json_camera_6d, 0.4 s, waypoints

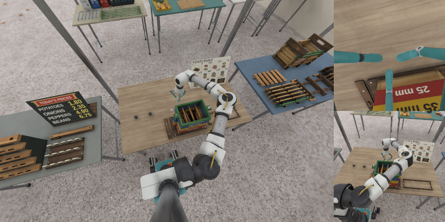R 109 -113 1106, 1 44 90, 88 43 -22, 31, tips 0 -22 167, 19 11 167, -19 11 167. Base. Camera 1054, 0 -44 -90
{"arm": {"position": [0.109, -0.113, 1.106], "rotation": [0.479, -0.788, 0.387, 0.878, 0.427, -0.218], "gripper": 0.031, "thumb": [0.000, -0.022, 0.167], "index": [0.019, 0.011, 0.167], "middle": [-0.019, 0.011, 0.167]}, "base": [0.000, 0.000, 0.000]}

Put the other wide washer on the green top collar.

{"arm": {"position": [0.050, -0.017, 1.167], "rotation": [0.543, -0.755, 0.368, 0.840, 0.488, -0.238], "gripper": 0.031, "thumb": [0.000, -0.022, 0.168], "index": [0.019, 0.011, 0.167], "middle": [-0.019, 0.011, 0.167]}, "base": [0.000, 0.000, 0.000]}
